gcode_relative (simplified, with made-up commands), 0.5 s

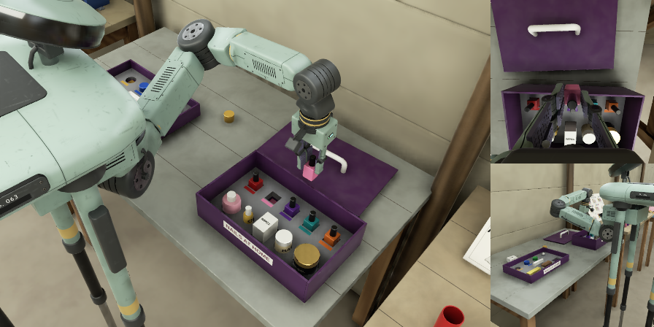R 581 -239 146, 12 1 -99, 9 -100 0, 27. Base. Camera -52 -684 914, 48 51 -71, 74 -68 1

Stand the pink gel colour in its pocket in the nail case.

G91 G1 X-58.5 Y45.7 Z-26.2 A0.1 B-0.2 C-1.3 S21.5
